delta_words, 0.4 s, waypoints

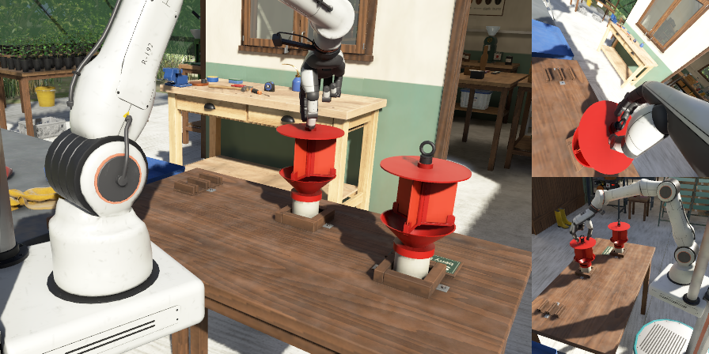R 123 247 1263, 1 100 5, 2 -5 100, 44, tips 21 34 176, 34 99 178, 9 99 178, -14 57 94, -30 55 84. Base. Camera 1392, 1 31 95, 100 -4 0

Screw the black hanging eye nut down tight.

R right 2 down 1 tipnear 1 ccw 34 tipleft 1 open 1t500500500i500501500m500500500r500500500l500500500 B500500500
